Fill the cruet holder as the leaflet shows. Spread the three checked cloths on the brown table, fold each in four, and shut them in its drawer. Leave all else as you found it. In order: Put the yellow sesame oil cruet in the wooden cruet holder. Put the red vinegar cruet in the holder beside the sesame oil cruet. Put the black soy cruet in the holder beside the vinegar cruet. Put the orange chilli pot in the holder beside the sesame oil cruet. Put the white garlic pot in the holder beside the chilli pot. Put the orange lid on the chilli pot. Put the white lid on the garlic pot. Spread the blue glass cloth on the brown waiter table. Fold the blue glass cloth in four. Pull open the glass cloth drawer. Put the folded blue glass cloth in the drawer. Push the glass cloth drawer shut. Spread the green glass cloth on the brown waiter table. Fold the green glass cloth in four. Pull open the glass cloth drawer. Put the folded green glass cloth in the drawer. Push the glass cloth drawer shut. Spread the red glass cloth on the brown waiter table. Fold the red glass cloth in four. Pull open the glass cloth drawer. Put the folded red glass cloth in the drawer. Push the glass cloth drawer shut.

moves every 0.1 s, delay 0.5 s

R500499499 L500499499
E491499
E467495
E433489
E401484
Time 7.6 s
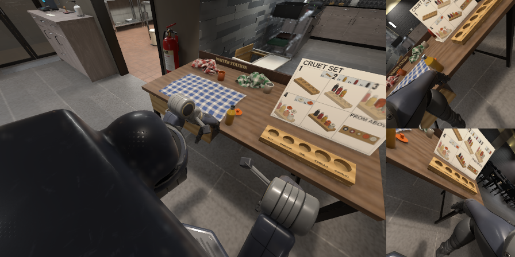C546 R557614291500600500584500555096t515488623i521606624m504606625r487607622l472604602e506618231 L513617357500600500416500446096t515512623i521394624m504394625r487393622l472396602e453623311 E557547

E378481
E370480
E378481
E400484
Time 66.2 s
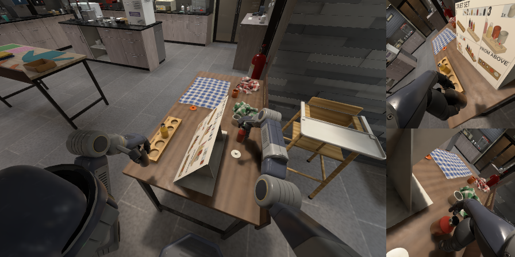C545 R569645390500600500494500600075t515502625i524592626m506592625r490540566l479539559e554600289 L445617335500600500465500406035t516481624i524432625m506429625r490457556l478458551e427628269 E520546

hold
Rt500503499i500497499m500495500
hold
Rt500504500i500496500m500495500
Rt500506500i500494500m500495500
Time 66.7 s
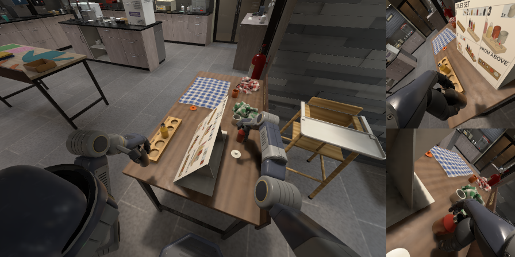C545 R569647390500600500494500600075t515502625i524592626m506592625r490540566l479539559e555601289 L445617335500600500465500406035t515481624i524432625m506429625r490457556l478458551e428628270 E520546

Rt500506500i500494500m500495500
Rt500505500i500495500m500495500
Rt500505500i500495500m500495500
Rt500504500i500495500m500495500
Rt500504500i500495500m500495500
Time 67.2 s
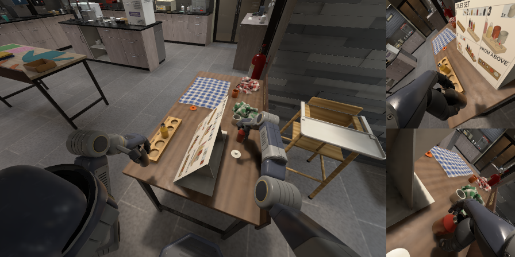C545 R569647390500600500494500600067t515505624i524589625m506587625r490540566l479539559e555601289 L445617335500600500465500406035t515481624i524432625m506429625r490457556l478458551e427628270 E520546

Rt500504500i500495500m500495500
Rt500504500i500495500m500495500
Rt500504500i500495500m500495500
Rt500504500i500496500m500495500
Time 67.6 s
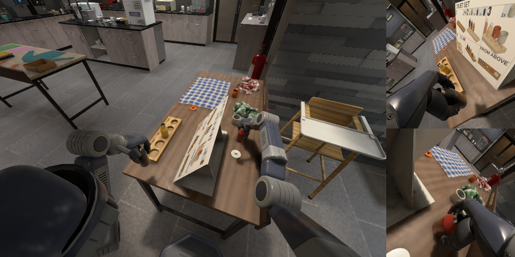C545 R569647390500600500494500600052t515513624i524580625m506579625r490540566l479539559e555601289 L445617335500600500465500406035t515481624i524432625m506429625r490457556l478458551e427628270 E520546

Rt500499500i500501500m500495500
Ri500501500m500495500
Rt500508499i499496499m500498499r500500499
Rt501516497i499492499m500496498r500500497l500500497
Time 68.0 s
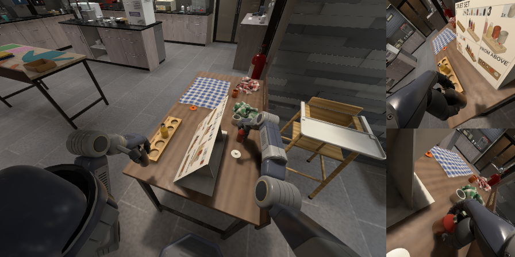C545 R569647390500600500494500600041t515518624i524574625m506573625r490540566l479539559e555601289 L445617335500600500465500406035t515481624i524432625m506429625r490457556l478458551e427628270 E520546

Rt501512499i500495500m500498499
Rt501512498i500495499m500496498r500500497
Rt501513498i499493499m500495498r500500497l501501498
Rt501515497i499492498m500494498l501501498
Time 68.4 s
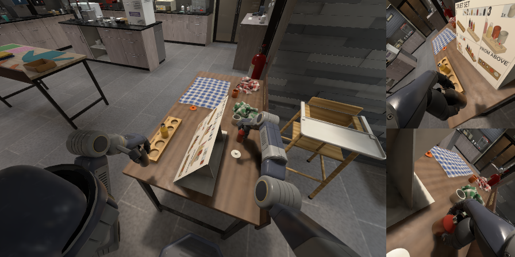C545 R569647390500600500494500600040t515517624i524574625m506568626r490540566l479539559e555601289 L445617335500600500465500406035t515481624i524432625m506429625r490457556l478458551e427628270 E520546

Rt501516497i499491498m500492498r500500497l501501498
Rt501517497l500500498
R500495499r500501497l500500498
R500488499t502518496i499491498l500500498 Lt502478495
R500478499t502519496i499490498m500492497r500501498l500501498
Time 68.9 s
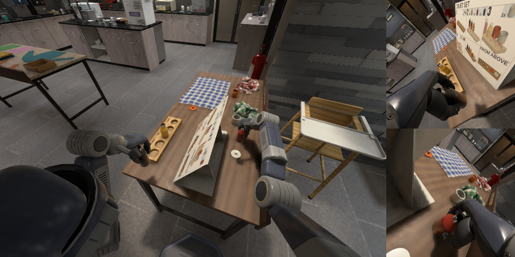C545 R569647390500600500494500600036t515520624i524572625m506569625r490540562l479539556e555601289 L445617335500600500465500406035t515481624i524432625m506429625r490457556l478458551e427628270 E520546

R500468498t502521495i499489498m500491497r500501498
R501463494t502522495
R501463488i498488498m500490497r499501499l500501499
R502470478499502501500r499502499
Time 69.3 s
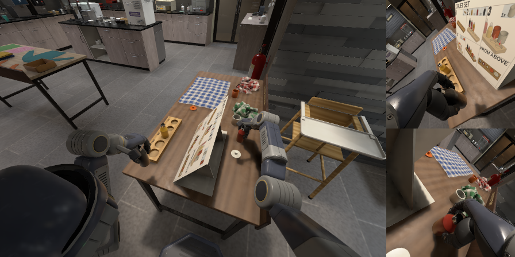C545 R569646390500600500494500600036t515520624i524572625m506569625r490540558l479540553e554601289 L445617335500600500465500406035t515481624i524432625m506429625r490457556l478458551e427628269 E520546

R503480466499504501500
R504487458500505500500e491525480
R504491453500505500500e491526477
R504493452499505500500e494524476
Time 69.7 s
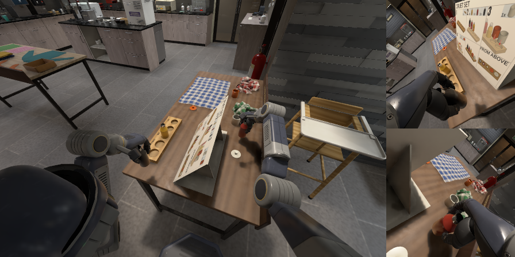C545 R569633389501600501494499600035t515520624i524572625m506569625r490541556l478541551e554599290 L445617335500600500465500406035t515481624i524432625m506429625r490457556l478458551e427628269 E520546

R504494452499505500500e496522476
R503495451499505501500e496520476
R504495451499505501500
R504496451499506500500
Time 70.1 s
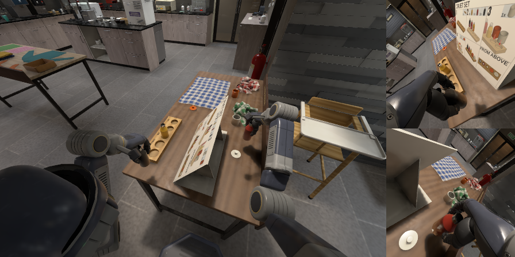C545 R569624374500600501500499600035t515520624i524572626m507569625r490543556l478542551e551607284 L445617335500600500465500406035t515481624i524432625m506429625r490457556l478458551e427628269 E520546

R503497451499506500500
R503497451499506500500
R503497452499507500500
R503498452499507500500
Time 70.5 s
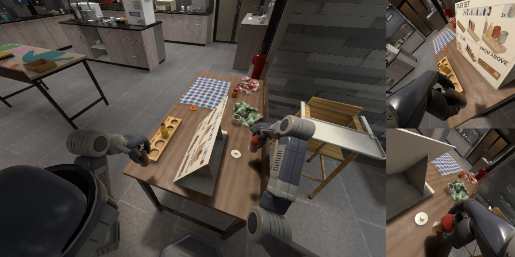C545 R571622353500600501507499600035t515520624i524572626m507569625r490543556l478542551e549617273 L445617335500600500465500406035t515481624i524432625m506429625r490457556l478458551e427628270 E520546

R503498451499507501500
R503497451499507501500
R504497451500507500500
R503498455500506500500
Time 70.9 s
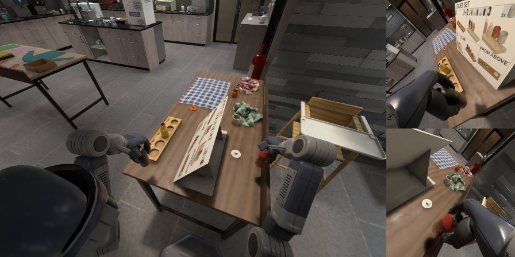C545 R572620332500600501517499599035t515520624i524572626m507569625r490543556l478542551e548625261 L445616335500600500465500406035t515481624i524432625m506429625r490457556l478458551e427628270 E520546

R502499460499505500500
R503499469499504500500
R502499480499503500500
R501499489
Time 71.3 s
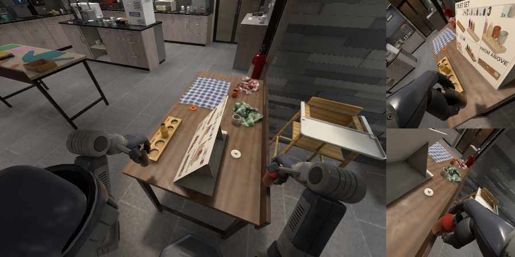C545 R573619312500600500527500596035t515520624i524572626m507569625r490543556l478542551e547630248 L445617335500600500465500406035t515481624i524432625m506429625r490457556l478458551e427628270 E520546

R500499495
R500499498
hold
hold
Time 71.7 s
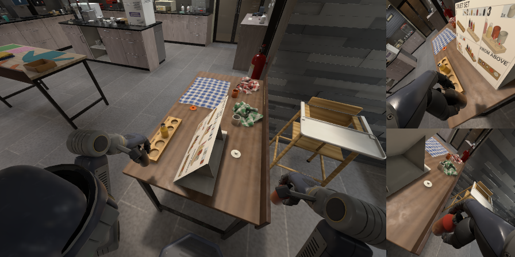C545 R574619296500600500534500594035t515520624i524572626m507569625r490543556l478542551e547632236 L445616335500600500465500406035t515481624i524432625m506429625r490457556l478458551e427628270 E520546

B498502500
B493509500
B485518500
B477527499
B470535499
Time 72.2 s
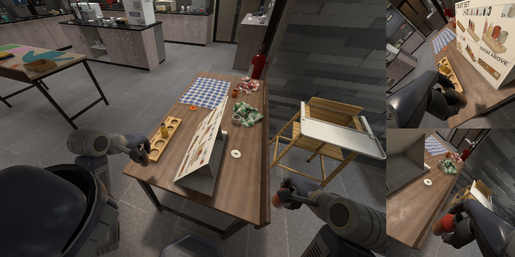C545 R573619294500600499535500594035t515520624i524572626m507569625r490543556l478542551e547632234 L445617335500600500465500406035t515481624i524432625m506429625r490457556l478458551e427628270 E520546

B465542500
B462546500
B461548499
B460548499
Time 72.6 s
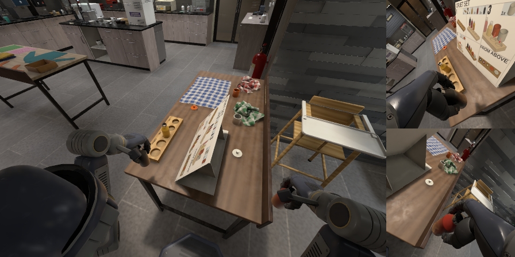C545 R573619294500600499535501594035t515520624i524572626m507569625r490543556l478542551e545632234 L444616335499600500465499406035t515481624i524432625m506429625r490457556l478458551e425628269 E520546

Rt503522495i499488497 Lm500512495 B461547499
B464544499
B468538499
B473532500
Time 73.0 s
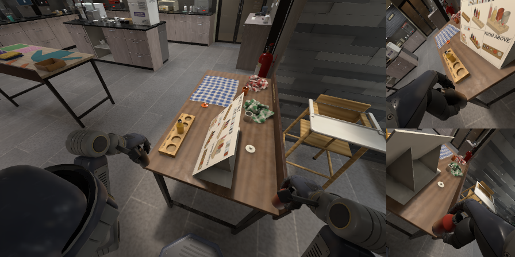C545 R573619294500600499535500594035t515520624i524572626m507569625r490543556l478542551e547632234 L445616335500600500465500406035t515481624i524432625m506429625r490457556l478458551e427628270 E520546

B480524500
B488515500
B495506500
B499507500
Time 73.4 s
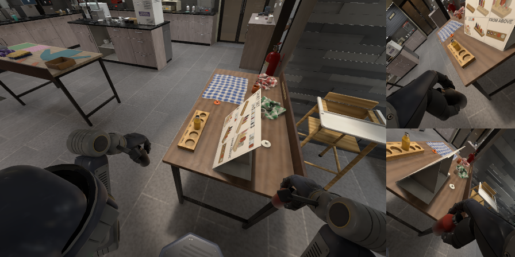C545 R574619295500600499535500594035t516520624i524572626m507568625r490543556l478542551e545632234 L445617335500600500465500406035t515481624i524432625m506429625r490457556l478458551e425628269 E520546

B500516500
B499528500
B498539500
B498549500
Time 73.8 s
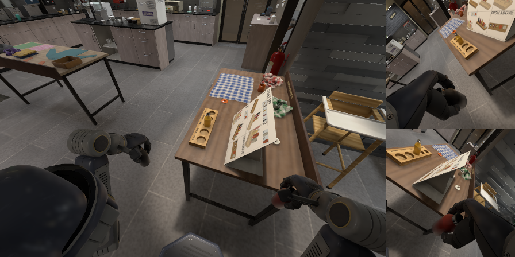C545 R574618295501600500535500594035t516520624i524572626m507568625r490543556l478542551e549632235 L446617335500600500465500406035t516481624i524432625m507429625r490457556l478458551e429628271 E520546

B498555500
B498559500
B498560500
B498559500
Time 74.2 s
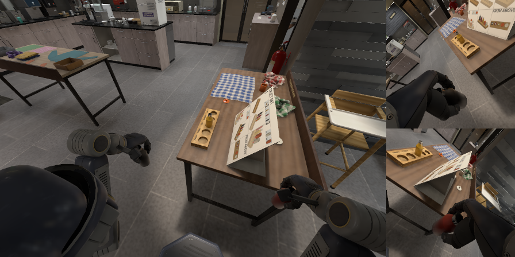C545 R573619295499600499535501594035t516520624i524572626m507568625r490543556l478542551e544632235 L444616335499600500465499406035t516481624i524432625m507429625r490457556l478458551e424628271 E520546

B498556500
B498551500
B498544500
B498534500
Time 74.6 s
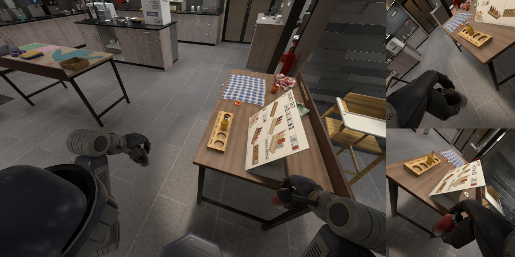C545 R574619295500600499535500594035t516520624i524572626m507568625r490543556l478542551e547632235 L445617335500600500465500406035t516481624i524432625m507429625r490457556l478458551e427628270 E520546

B499523500
B500511500
B500504499
B500505494
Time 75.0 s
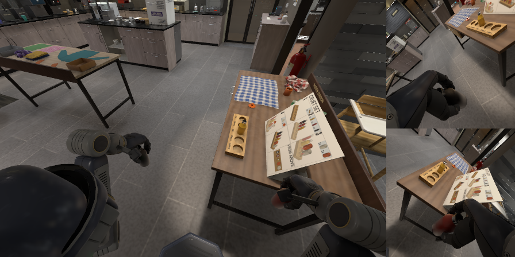C545 R574619294500600499535501594035t516520624i524572626m507568625r490543556l478542551e548632234 L445617335500600500465500406035t516481624i524432625m507429625r490457556l478458551e428628270 E520546

B500510486
B500517479
B500523473
B501528467
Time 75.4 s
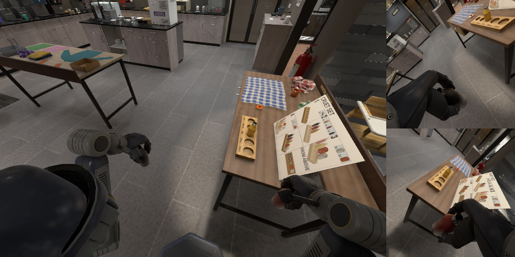C545 R574619294501600499535500594035t516520624i524572626m507568625r490543556l478542551e549632234 L446617335500600500465500406035t516481624i524432625m507429625r490457556l478458551e429628270 E520546

B501532461
B502536455
B502540449
B502544444
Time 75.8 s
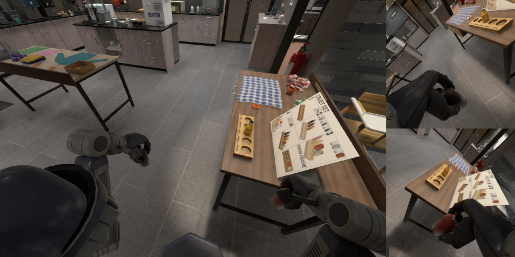C545 R573619295500600499535501594035t516520624i524572626m507568625r490543556l478542551e546632235 L444616335499600500465500406035t516481624i524432625m507429625r490457556l478458551e426628271 E520546

B503548439
B503552435
B503556431
B504558427
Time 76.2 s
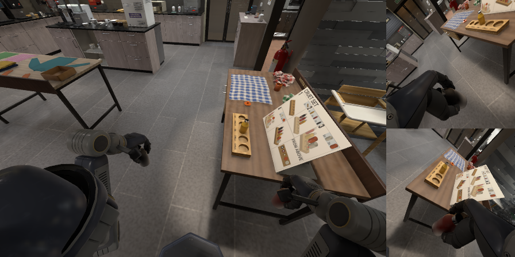C545 R573619295500600499535501594035t516520624i524572626m507568625r490543556l478542551e547632235 L445616335500600500465500406035t516481624i524432625m507429625r490457556l478458551e427628271 E520546

B505560424
B505562422
B504564420
B505565419
